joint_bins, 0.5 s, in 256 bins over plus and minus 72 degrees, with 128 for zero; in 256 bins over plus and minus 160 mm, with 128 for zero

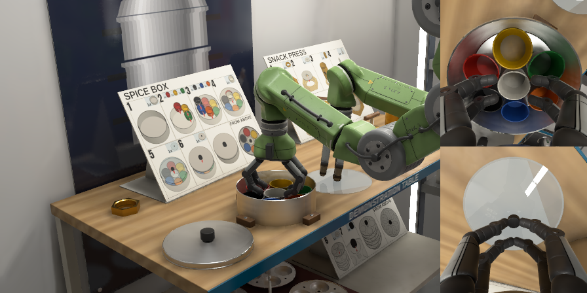R joints -20 -6 42 73 137 127 30, 498 -38 23, 12 8 -99, -58 82 0, 15, tips 18 -15 146, 18 16 146, -18 5 142, -18 -5 142. L joints -2 -8 47 73 122 145 150, 492 183 41, 1 0 -100, -90 -43 -1, 50, tips 19 33 131, 18 -32 131, -18 -33 131, -18 32 131. Torso joints 741. Base. Camera -314 1084 562, 70 -64 -31, -69 -72 -6

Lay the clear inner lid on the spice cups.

128 128 131 128 125 132 125 1 128 127 129 128 129 129 128 129 128 128 127 129 128 123 146 121 114 145 113 88 128 126 127 128 131 128 128 131 128 128 125 128 128 128 128 128
